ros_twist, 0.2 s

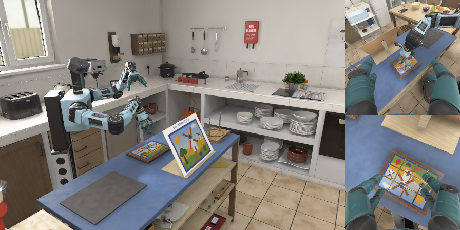R 522 -134 169, 40 -14 -91, -34 -94 0, 80, tips 19 -48 131, 19 48 131, -19 48 131, -19 -48 131. L 464 85 436, 15 -80 -57, -99 -9 -13, 112, tips 19 66 131, 19 -66 131, -19 -66 131, -19 66 131. Base. Camera 389 -1820 848, 17 93 -32, 98 -18 -2

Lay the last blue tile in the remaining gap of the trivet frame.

finished: true
